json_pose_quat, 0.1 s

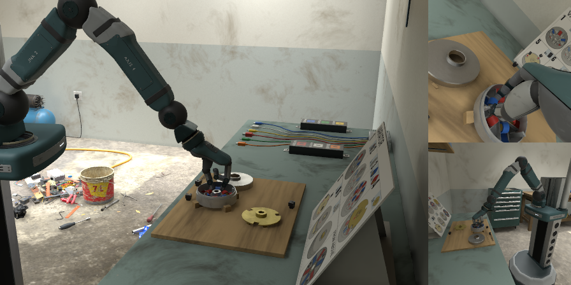R 643 6 868, 2 3 -100, 100 -6 2, 2, tips 15 34 125, 16 58 126, 6 44 67. Base. Camera 773 -1189 1382, -11 95 -31, 99 12 0
{"arm": {"position": [0.643, 0.006, 0.868], "rotation": [0.003, -0.727, -0.686, -0.018], "gripper": 0.002, "thumb": [0.015, 0.034, 0.125], "index": [0.016, 0.058, 0.126], "middle": [0.006, 0.044, 0.067]}, "base": [0.000, 0.000, 0.000]}

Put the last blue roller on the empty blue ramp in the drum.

{"arm": {"position": [0.643, 0.006, 0.866], "rotation": [0.002, -0.727, -0.686, -0.018], "gripper": 0.001, "thumb": [0.015, 0.033, 0.125], "index": [0.016, 0.059, 0.126]}}
